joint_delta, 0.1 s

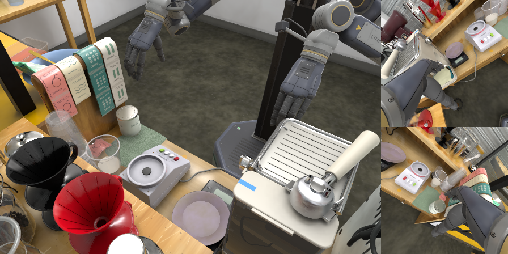R joints 48 55 -48 103 38 -97 21, 528 -267 237, 0 0 -100, 100 0 0, 96, tips 15 -12 123, 21 106 124, 4 106 125, -13 107 122, -28 104 102. L joints 44 70 -72 117 45 -97 57, 471 146 232, 0 0 -100, -100 0 0, 96, tips 15 12 123, 21 -106 124, 4 -106 125, -13 -107 122, -28 -104 102. Torso joints 541. Camera 1044 254 706, -57 -41 -71, -58 81 0

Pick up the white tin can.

R500501500500501499500500t500501500i500499500m500499500r500499500 L500501501500501499500500
